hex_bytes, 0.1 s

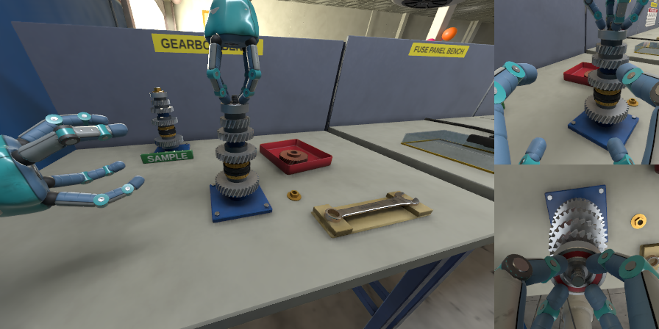R -24 27 320, -1 100 1, 78 1 -62, 26, tips 0 -20 123, 20 0 123, 0 19 123, -19 0 123. L -188 93 218, 62 1 79, 57 -70 -44, 90, tips 0 52 123, 51 0 123, 0 -51 124, -51 0 123. Base. Camera 263, 0 46 89, 100 0 0

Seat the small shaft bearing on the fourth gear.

800800800800800800C8180080D8068008008008008008007F3800805800800800800800800496800800800800800800800800800800800800800800800
